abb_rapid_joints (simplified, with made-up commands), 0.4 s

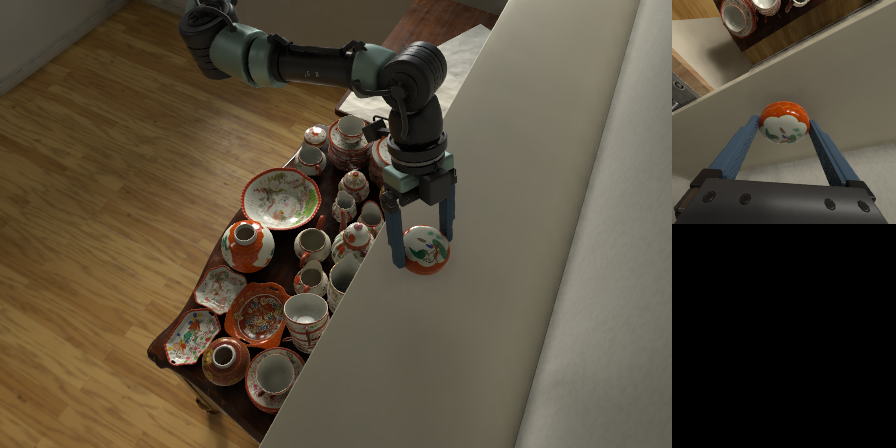R joints 56 95 -74 56 74 -87 30, 620 -303 635, 32 -19 -93, 52 86 0, 71. Torso joints 985. Camera 641 -655 1191, -22 49 -84, 89 46 4
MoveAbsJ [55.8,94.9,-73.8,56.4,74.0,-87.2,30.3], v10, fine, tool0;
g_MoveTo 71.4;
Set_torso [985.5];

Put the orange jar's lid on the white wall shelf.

MoveAbsJ [55.6,93.4,-76.0,56.4,73.2,-84.5,31.5], v50, fine, tool0;
g_MoveTo 59.0;
Set_torso [989.3];
